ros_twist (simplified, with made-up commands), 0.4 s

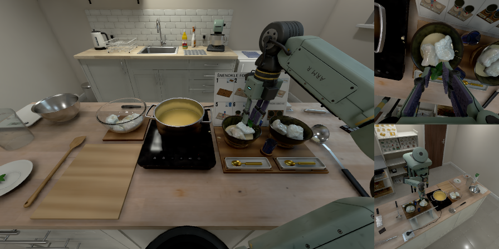R 630 -227 159, 0 0 -100, 19 -98 0, 26. Base. Head 0 40. Camera 241 0 458, 76 0 -64, 0 -100 0

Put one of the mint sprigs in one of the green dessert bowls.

twist: {linear: {x: 0.066, y: -0.022, z: -0.059}, angular: {x: 0.00, y: 0.00, z: 0.00}}
gripper: {position: 0.024}
cmd_vel: {linear: {x: 0.000, y: 0.000}, angular: {z: 0.000}}
head: {pan: 0.00, tilt: 0.00}
